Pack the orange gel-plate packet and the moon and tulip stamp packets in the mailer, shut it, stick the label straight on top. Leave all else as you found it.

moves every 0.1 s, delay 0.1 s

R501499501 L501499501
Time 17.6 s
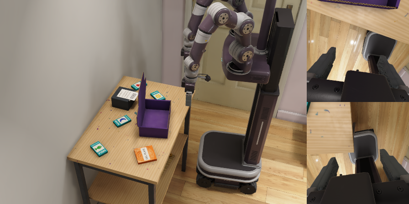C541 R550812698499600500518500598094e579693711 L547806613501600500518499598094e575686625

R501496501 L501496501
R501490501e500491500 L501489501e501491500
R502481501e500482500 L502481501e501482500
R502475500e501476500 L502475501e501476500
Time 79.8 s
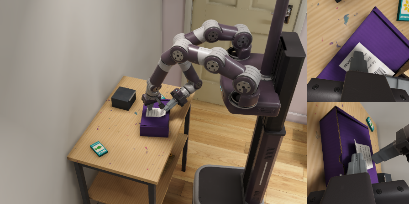C541 R513826614426540447450413504000e536738644 L493827618488595528589498545000e532712587

L501503500
L501504499
L501505499
L501505499
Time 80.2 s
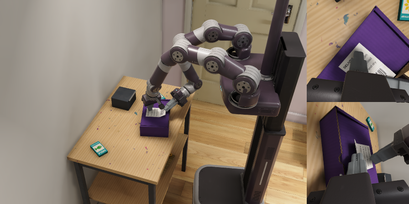C541 R513826614426540447450413504000e536738644 L493829618489595528590498545000e531713587

L502505500
L502505500
L501506500
L501499500
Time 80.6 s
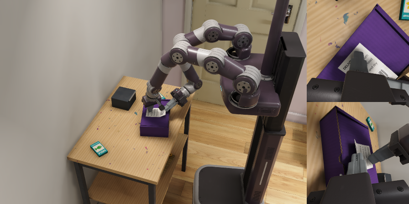C541 R513826614426540447450413504000e536738644 L493830618488595528589498545000e531715587

hold
hold
hold
hold
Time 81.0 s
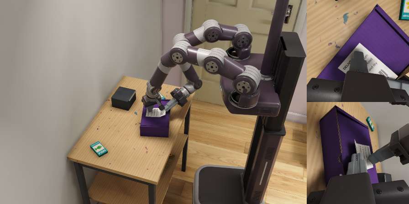C541 R513826614426540447450413504000e536738644 L493830618489595528589498545000e531715587

hold
R500498500 L501501499
R499496500 L501503499
R499495500
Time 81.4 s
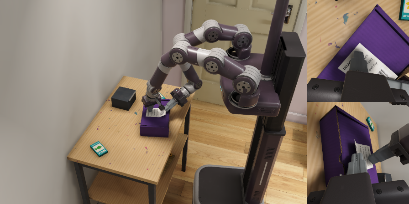C541 R513826614426541447450414504000e536737644 L493830618488595528589498545000e531715587

R499495500500500501520 L502504499
hold
hold
R500499500
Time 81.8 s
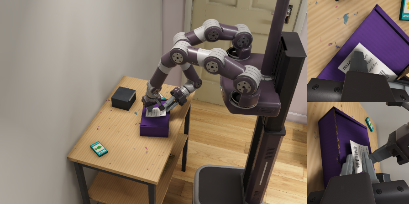C541 R512825614426540447450413504020e536736644 L493830618488595528589498545000e531715587

hold
R504499499
R508499499
R515499499
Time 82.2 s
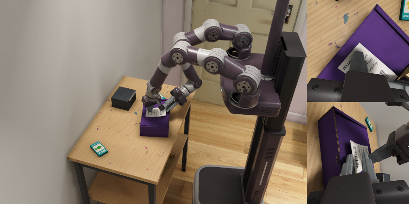C541 R513824614425540447450413504020e536736644 L493830618488595528589498545000e531715587

R519498501 L502502499
R518495509 L503497499
R512490518 L506493499
R507486528 L519492499
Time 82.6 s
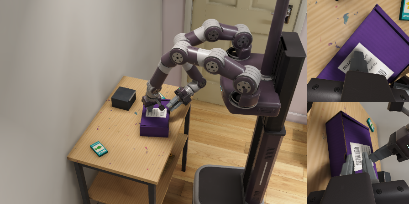C541 R519824616425540447450413504020e537737646 L493830618488595528589498545000e531715587

R503484535 L531497498
R501483539 L526505498
R500482540 L513510498
R499483539 L504508498
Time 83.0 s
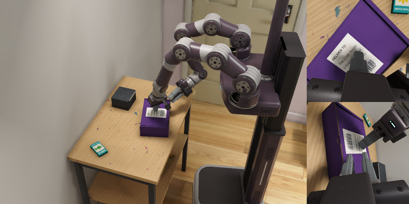C541 R521818630425540447450413504020e539732667 L502829617488595528589498545000e535711588

R498484537500500500540 L502502498
R498486531500500500540 L503497498
R499489523500500500540 L506492498
R500493512500500500535 L518491498
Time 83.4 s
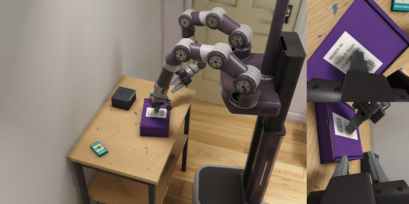C541 R520811645425540447450413504059e546723687 L503830617488595528589498545000e535712588

R501496504 L531497497
R501498500 L526506497
L512511497
L503509498
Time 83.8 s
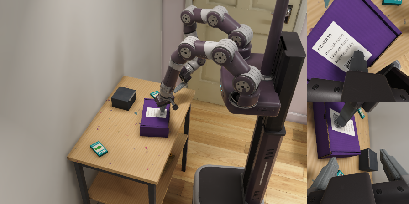C541 R520809649425540447450413504094e549720690 L511829617488595528589498545000e541710588

hold
L501503499
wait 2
L501499499
L501494498
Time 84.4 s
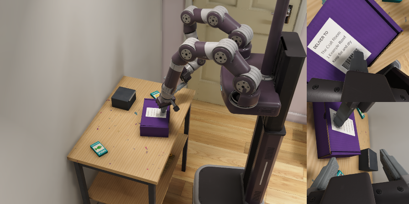C541 R520810649425540447450413504094e549720690 L512831616488595528589498545000e541711588

L501484496
L501476492
L503474480
L504477467
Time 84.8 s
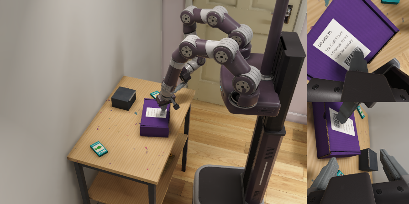C541 R520810649425540447450413504094e549720690 L512825615488595528589498545000e542706586

L504479457
L504481452500500500540
L504482450500500500540
L505483453499500500540
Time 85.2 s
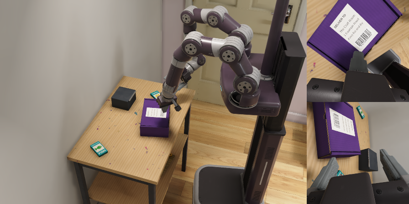C541 R520810649425540447450413504094e549720690 L513816600488595528589498545000e544696575

L504487464499500499540
L503492476499500499540
L502497488499500500527
L501499495500500500500
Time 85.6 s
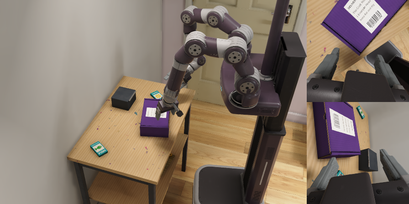C541 R520809649425540447450413504094e549720690 L514811585488595528590498545080e544690564

hold
hold
hold
hold
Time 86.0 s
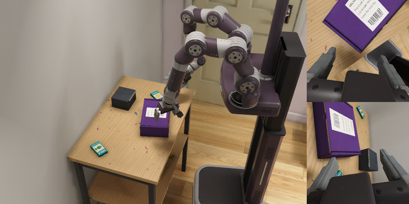C541 R520810649425540447450413504094e549720690 L514811583488595528590498545094e544690563

hold
hold
hold
hold
